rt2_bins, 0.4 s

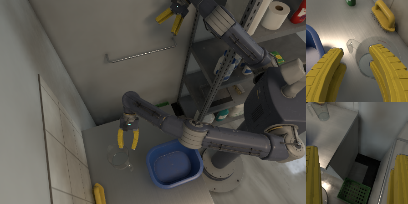R 599 -406 445, 59 58 -56, 65 -75 -9, 110. L 764 219 223, 6 75 -66, 100 -1 7, 41. Camera 629 563 1297, 1 -50 -87, -100 -5 1

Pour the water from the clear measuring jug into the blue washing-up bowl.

0 128 128 128 128 128 128 0 131 131 123 127 126 148 163
